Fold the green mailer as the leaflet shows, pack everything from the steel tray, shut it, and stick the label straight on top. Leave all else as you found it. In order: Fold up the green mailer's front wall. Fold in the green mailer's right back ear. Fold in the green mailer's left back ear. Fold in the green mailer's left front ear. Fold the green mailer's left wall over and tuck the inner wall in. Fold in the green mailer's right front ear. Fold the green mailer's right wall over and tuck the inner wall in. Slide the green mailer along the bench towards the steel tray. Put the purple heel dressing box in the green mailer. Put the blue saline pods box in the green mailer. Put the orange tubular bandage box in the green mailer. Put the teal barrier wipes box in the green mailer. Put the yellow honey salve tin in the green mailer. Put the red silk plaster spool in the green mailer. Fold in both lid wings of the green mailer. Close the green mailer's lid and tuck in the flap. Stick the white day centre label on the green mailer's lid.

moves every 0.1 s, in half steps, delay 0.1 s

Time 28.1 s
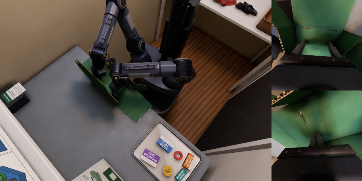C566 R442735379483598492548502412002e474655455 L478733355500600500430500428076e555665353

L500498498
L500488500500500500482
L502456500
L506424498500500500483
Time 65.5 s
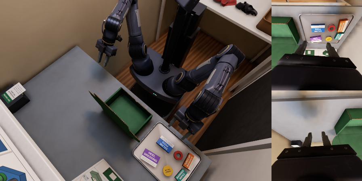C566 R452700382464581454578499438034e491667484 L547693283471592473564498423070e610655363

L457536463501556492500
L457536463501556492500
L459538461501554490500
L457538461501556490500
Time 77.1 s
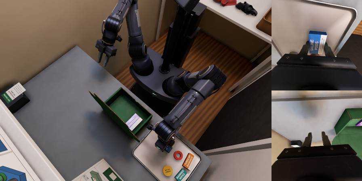C566 R452701382464581454578499438034e491667484 L542734275516598486564500577049e586658337

L498430500500504502500
L494412502500514500500
L486416503500528500500
L478432504500540500500
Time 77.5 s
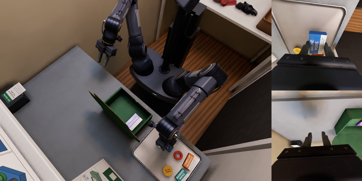C566 R452701382464581454578499438034e491667484 L541723275515598486567500574049e587658339

L474446504500550500500
L471458508500552498500
L465460513500554500500
L458470524500554500500
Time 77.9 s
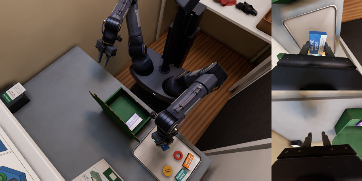C566 R452701382464581454578499438034e491667484 L535710276509598481590500544049e587657340

L451480534500552500500
L438494549500552500500
L427506562500550500500
L420510573500552500500
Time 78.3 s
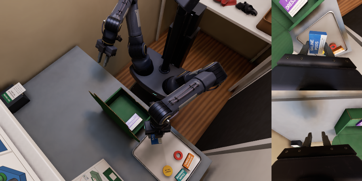C566 R452701382464581454578499438034e491667484 L523707284502598479600500506049e587657341

L420510573500550502500
L422512573502550502500
L420512575502550500500
L420512575500552500500e467506489
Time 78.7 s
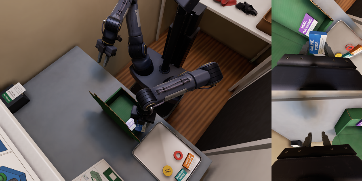C566 R452701382464581454578499438034e491667484 L506709299494598480595500470049e583657341

L422512573500550500500
L424512572500550502500
L424510572500548502500
L454506546500530502500
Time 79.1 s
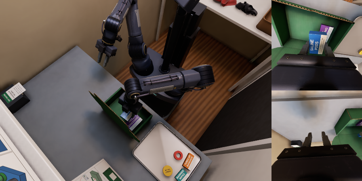C566 R452701382464581454578499438034e491667484 L489712314487598484578500438049e575658339

L485500515500510500500
hold
L502498500500500500500
L502504500
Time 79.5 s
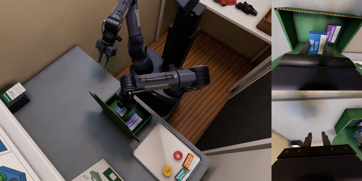C566 R452701382464581454578499438034e491667484 L485713318486598485572500431049e571659339

L502534500
L504566500
L502584502
L502580502
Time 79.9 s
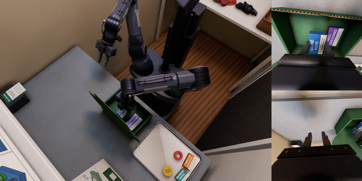C566 R452701382464581454578499438034e491667484 L485722318486598485572500431049e571659338

L502564502
L502540500500500502510
L502520500500500500507
L502506500500500500500
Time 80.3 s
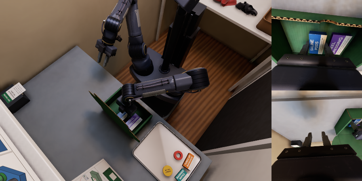C566 R452701382464581454578499438034e491667484 L485734318486598485572500431049e570660337

hold
hold
hold
L502492502
L502458502
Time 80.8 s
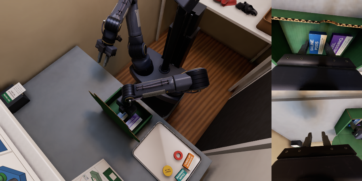C566 R452701382464581454578499438034e491667484 L485734318486598485572500431056e569660337

L502422502
L502402500
L506406496
L528424476
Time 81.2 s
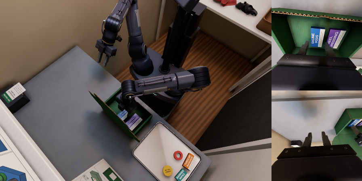C566 R452701382464581454578499438034e491667484 L485722318486598485572500431056e571659338

L554452453500498500503
L573474438
L579484433500496500504
L579488431
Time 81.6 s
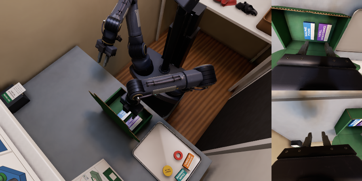C566 R452701382464581454578499438034e491667484 L495710310486598485573500432056e578658339

L581488429500496500500
L583490429
L581490431500498500503
L581490431500496498500
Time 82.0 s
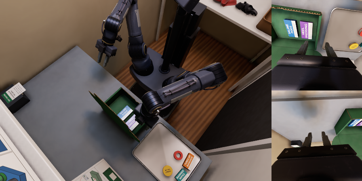C566 R452701382464581454578499438034e491667484 L511708295486598485575501433060e588657341

L581492433
L583496435498496500500
L585500437498494500500
L587506437500494500500
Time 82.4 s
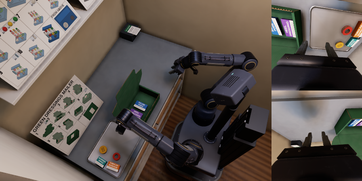C559 R537802462447581523459499409034e645769449 L458808364482598509456500410063e533759315

L464512403500494500500
L466518399500492500500
L470520402500492502500
L472524402500492502500
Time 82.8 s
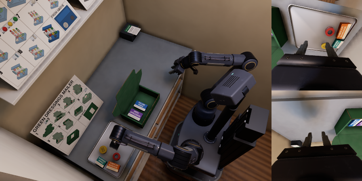C559 R537802462447581523459499409034e645769449 L450811343481598509460501408063e534759311

L472524402498492500500
L472524400498492500500
L473522406500492500500
L484512438
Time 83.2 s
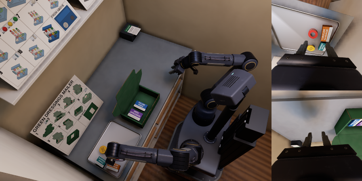C559 R537802462447581523459499409034e645769449 L444816322481598507465500406063e533760309

L495504479
hold
hold
hold
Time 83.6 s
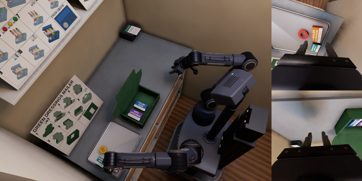C559 R537802462447581523459499409034e645769449 L441818314481598507467500405063e531761309

hold
L500518502500500500494
L500540502500502500486
L502550502
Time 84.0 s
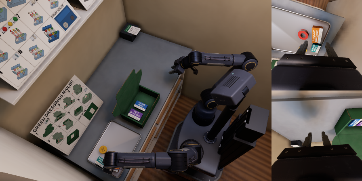C559 R537802462447581523459499409034e645769449 L441820315481598507467500406063e531761309

L502548502500502502500
L502542502
L502538500
L502534500
